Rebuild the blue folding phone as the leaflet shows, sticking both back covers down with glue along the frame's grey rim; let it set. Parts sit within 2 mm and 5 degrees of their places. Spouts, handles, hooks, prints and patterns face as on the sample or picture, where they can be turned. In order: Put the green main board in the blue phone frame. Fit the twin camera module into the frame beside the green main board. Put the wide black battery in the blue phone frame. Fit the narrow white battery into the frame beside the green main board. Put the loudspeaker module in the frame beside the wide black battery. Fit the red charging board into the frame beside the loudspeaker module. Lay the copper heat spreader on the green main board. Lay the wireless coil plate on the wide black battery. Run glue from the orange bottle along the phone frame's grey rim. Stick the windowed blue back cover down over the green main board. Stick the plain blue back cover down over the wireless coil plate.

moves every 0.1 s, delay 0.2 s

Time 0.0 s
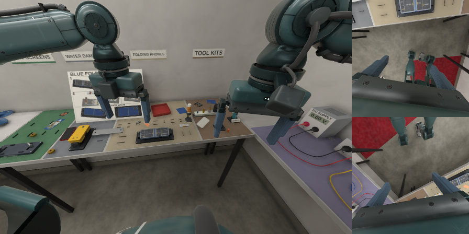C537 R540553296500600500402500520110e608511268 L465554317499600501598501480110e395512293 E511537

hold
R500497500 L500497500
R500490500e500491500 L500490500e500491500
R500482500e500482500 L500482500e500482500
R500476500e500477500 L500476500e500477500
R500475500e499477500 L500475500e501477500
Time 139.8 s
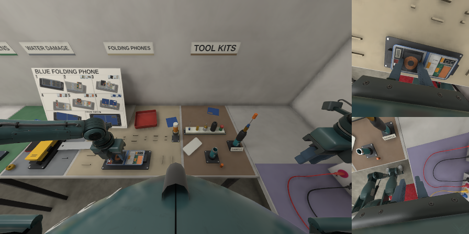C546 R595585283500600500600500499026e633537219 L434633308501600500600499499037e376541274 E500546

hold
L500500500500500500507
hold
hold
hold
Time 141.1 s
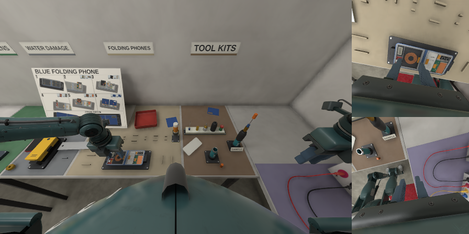C546 R595585283500600500600500499026e633537219 L433627308501600500600499499044e375539272 E500546

hold
L505489501
L514479503
L532478506
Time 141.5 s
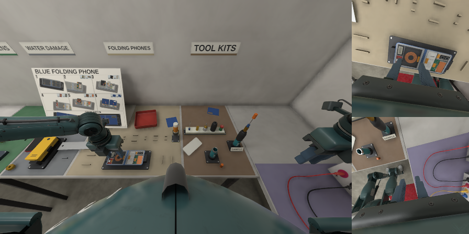C546 R595585283500600500600500499026e633537219 L434626308501600500600499499044e375539271 E500546

L549484509e528492540
L559486511e541491549
L562487512
L563487512500499500500
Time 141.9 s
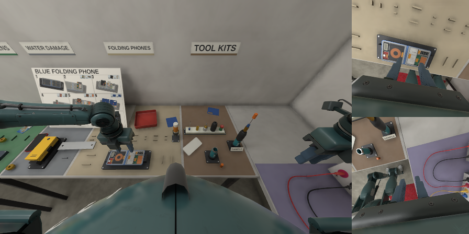C546 R595585283500600500600500499026e633537219 L449617311500600500600500499044e381536281 E500546

L562488511
L562487511e553496531
L561487513e555494526
L557486520
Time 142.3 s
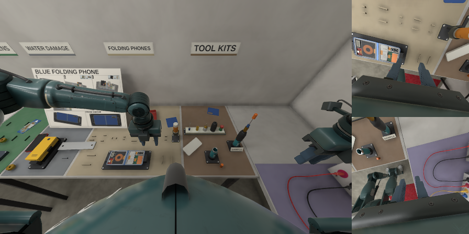C546 R595586283500600500600500499026e633537219 L476612315500600499600500500044e403535299 E500546

L549485529500500500500
L531486541
L513488548
L502496540
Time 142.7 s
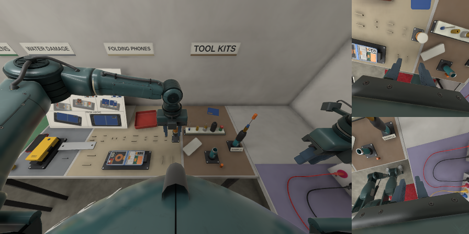C546 R595586283500600500600500499026e633537219 L499606325499600499600501500044e426534308 E500546

L499502526
L498504513
hold
hold
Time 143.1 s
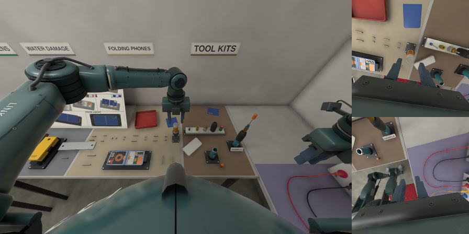C546 R595586283500600500600500499026e633537219 L501605340499600499600501500044e433535310 E500546

hold
L500511500
L500523499501500500500e504508501
L500530499
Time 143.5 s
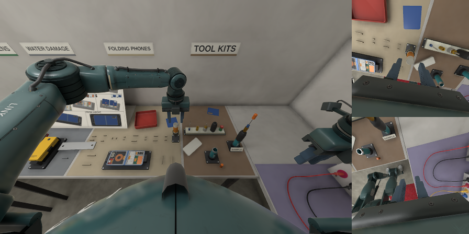C546 R595586283500600500600500499026e633537219 L501605340500600500600500500044e433536310 E500546

L500530500
L500528500
L499524500
L500514500
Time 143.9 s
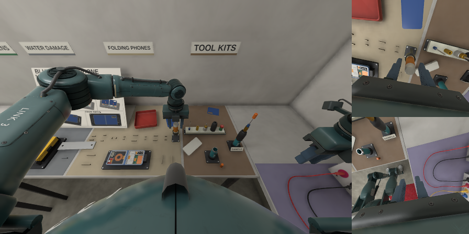C546 R595585283500600500600500499026e633537219 L501617340500600500600500500044e434540310 E500546

hold
hold
L500499500500500500472
hold
hold
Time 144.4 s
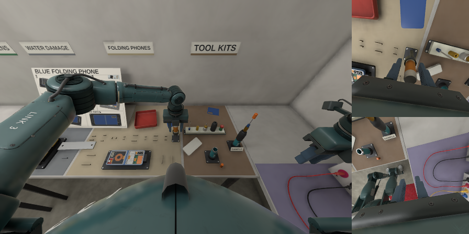C546 R595585283500600500600500499026e633537219 L501622340500600500600500500044e435544310 E500546

hold
hold
hold
hold
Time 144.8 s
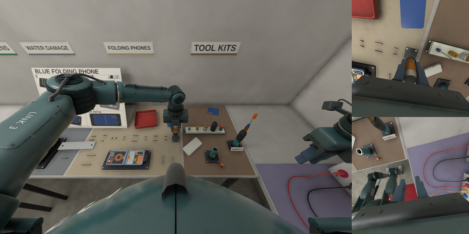C546 R595585283500600500600500499026e633537219 L501622340500600500600500500023e435544310 E500546

hold
L500488500500500500490
L500475500
L500467500e496481501
L498466498e494478499
L489469493
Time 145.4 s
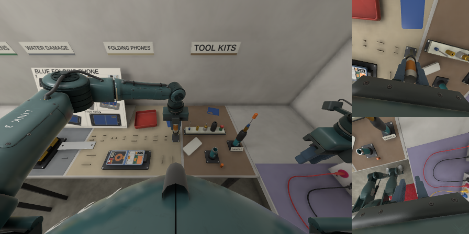C546 R595585283500600500600500499026e633537219 L501617340500600501600500500023e434541310 E500546

L477476485
L463488476
L453499470
L449506467e448495480
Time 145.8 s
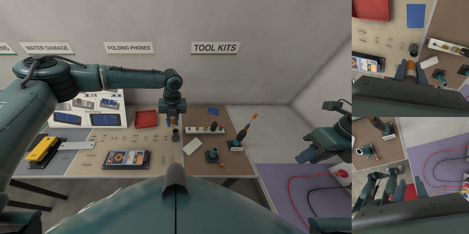C546 R595585283500600500600500499026e633537219 L496604337500600501600500500023e427533309 E500546

L449507466
L449507465
L449507465
L448507466500500501500
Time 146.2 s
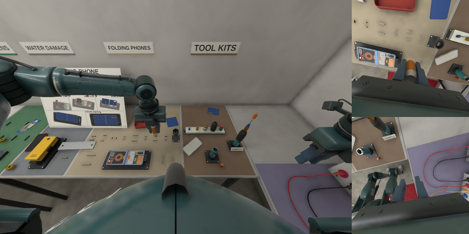C546 R595585283500600500600500499026e633537219 L475605324500600501600500500023e405531300 E500546

L449507467e456502457
L453509469
L460512474
L474517483
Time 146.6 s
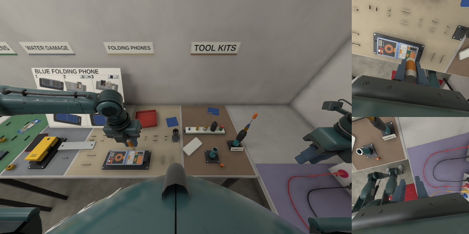C546 R595585283500600500600500499026e633537219 L453608309500600501600500500023e384533284 E500546

L488519492
L496513498
hold
L500500500
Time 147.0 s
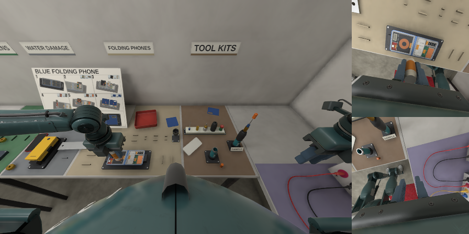C546 R595585283500600500600500499026e633537219 L441614302499600501600501500023e375536272 E500546

hold
hold
L501502500
L501505500
L501506500
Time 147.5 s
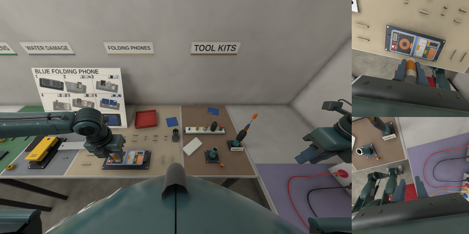C546 R595585283500600500600500499026e633537219 L441616301499600501600501500023e375537272 E500546

L501504500
L501502500
L500502500
L500502501
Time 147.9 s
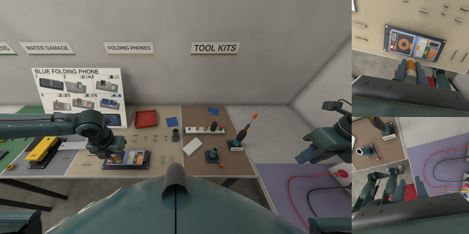C546 R595585283500600500600500499026e633537219 L441618301499600501600501500023e376538273 E500546

L500502500
L500502500
L500503500
hold
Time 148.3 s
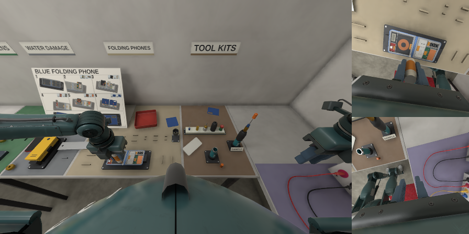C546 R595585283500600500600500499026e633537219 L441618302499600501600501500023e376538273 E500546

L500500500
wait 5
L500499500
L500498500
hold
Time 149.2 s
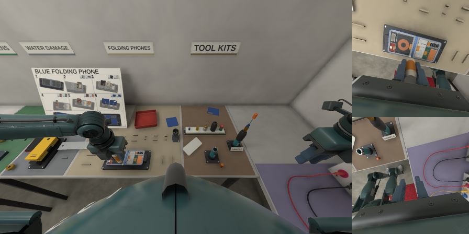C546 R595585283500600500600500499026e633537219 L441619302499600501600501500023e376538273 E500546

hold
hold
L499500499
L498500499
L496500499
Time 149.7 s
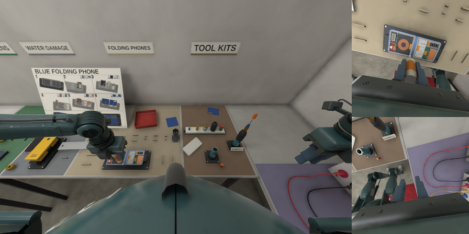C546 R595585283500600500600500499026e633537219 L441618302499600501600501500023e376538273 E500546

L494500500
L490500500
L486500500
L483500500
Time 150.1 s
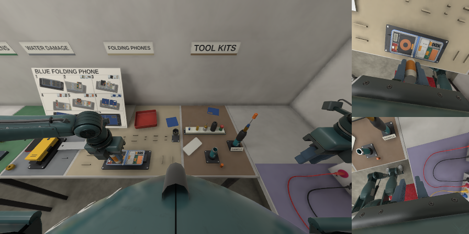C546 R595585283500600500600500499026e633537219 L439618301499600501600501500023e375538271 E500546

L483499500
L484499500
L484500500
L483500499
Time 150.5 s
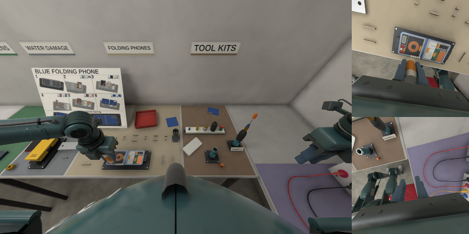C546 R595585283500600500600500499026e633537219 L432618301499600501600501500023e372538265 E500546

L484500499
L488500500
L492501501
L494501502
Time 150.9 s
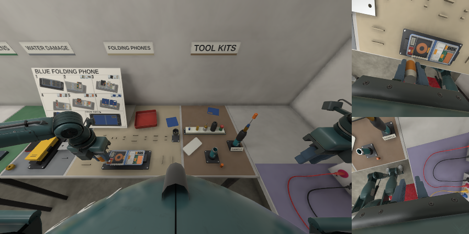C546 R595585283500600500600500499026e633537219 L425618301499600501600501500023e369539258 E500546

L495500504
L497500506
L499500507
L500500511
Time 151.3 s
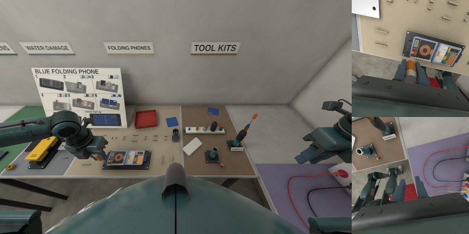C546 R595585283500600500600500499026e633537219 L423619302499600501600501500023e368539256 E500546

L500499516
L500500518
L500500518
L501500517e506495513
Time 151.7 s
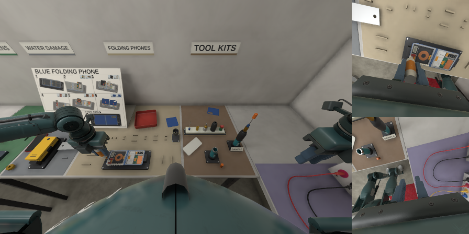C546 R595585283500600500600500499026e633537219 L423618308499600500600501500023e369539259 E500546

L501499517
L500499514
L500500509
L502500506
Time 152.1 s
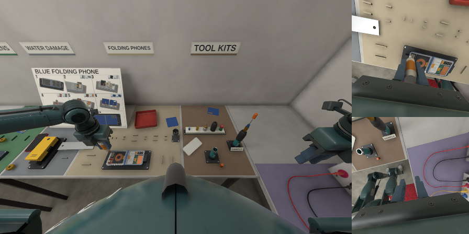C546 R595585283500600500600500499026e633537219 L423618315499600500600501500023e372537265 E500546

L504500505
L506500503
L507500501
L510500500
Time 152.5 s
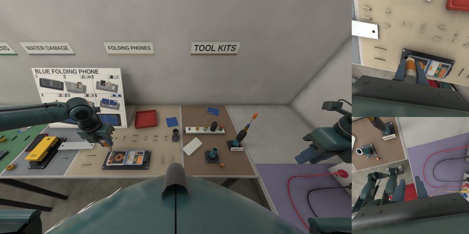C546 R595585283500600500600500499026e633537219 L424619318499600501600501500023e373537268 E500546

L514500499
L517500500
L517500500
L516499500
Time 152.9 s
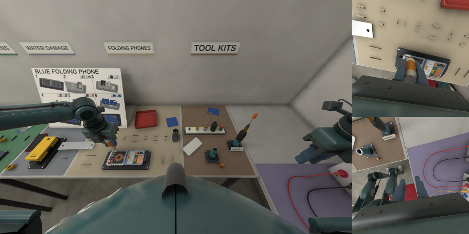C546 R595585283500600500600500499026e633537219 L429619318499600501600501500023e375537271 E500546

L516499500
L516499500
L516500500
L513500500
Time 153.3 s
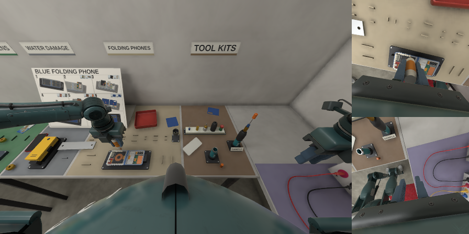C546 R595585283500600500600500499026e633537219 L436618318499600501600501500023e378537276 E500546

L509500500e504497506
L504500497e503497503
L501500494
L500500490
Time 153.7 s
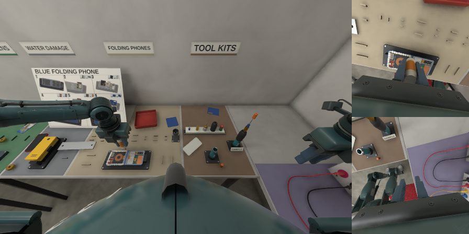C546 R595585283500600500600500499026e633537219 L441618317499600501600501500023e381537280 E500546

L500499487
L500500485
L499500485
L499500485
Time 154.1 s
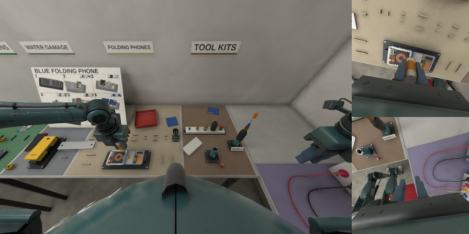C546 R595584283500600500600500499026e633537219 L441618313499600501600501500023e380536278 E500546

L500500485
L500500485
L500500486
L500500489
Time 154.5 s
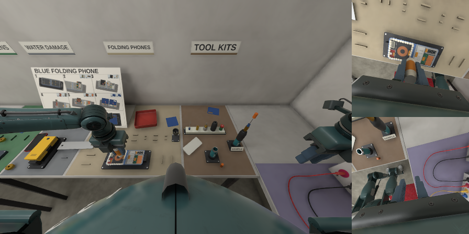C546 R595584283500600500600500499026e633537219 L441618306499600501600501500023e377537275 E500546

L500500492
L500497496
L500494498
L500495500
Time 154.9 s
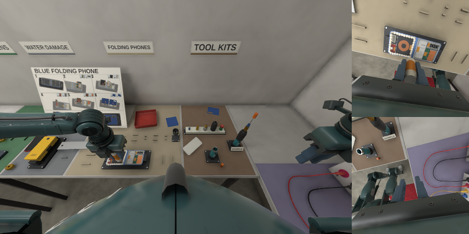C546 R595584283500600500600500499026e633537219 L441618302499600501600501500023e376537273 E500546

hold
hold
L507500499
L512500498
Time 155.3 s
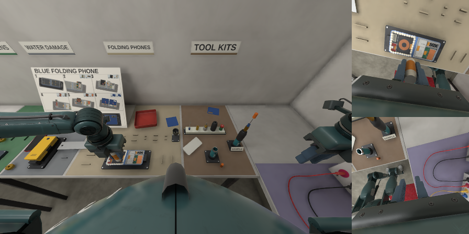C546 R595584283500600500600500499026e633537219 L441616302499600501600501500023e375537272 E500546

L509502498
L503504499e504499505
L500505500
hold
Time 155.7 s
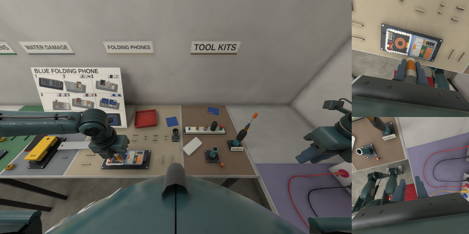C546 R595585283500600500600500499026e633537219 L444617301499600500600501500023e377537275 E500546

L503502500
L506500500
L511500500
L514500500
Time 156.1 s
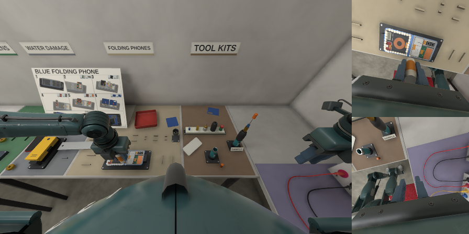C546 R595585283500600500600500499026e633537219 L445619301499600501600501500023e378538276 E500546

L516500500
L516500499
L516500499
L516500500
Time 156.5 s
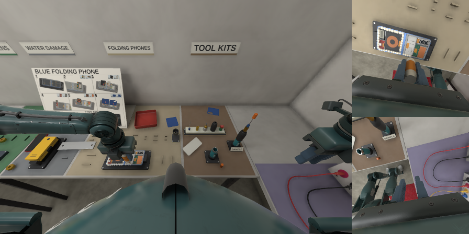C546 R595585283500600500600500499026e633537219 L451619301499600501600501500023e382538281 E500546

L517499500
L517499500
L513499500
L509500501
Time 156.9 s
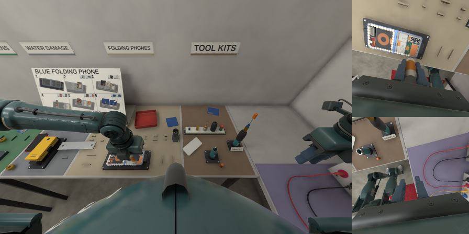C546 R595585283500600500600500499026e633537219 L458618301499600501600501500023e387539287 E500546

L506500502e505498506
L504500504e505497504
L502499506e504496503
L501500507e502499502
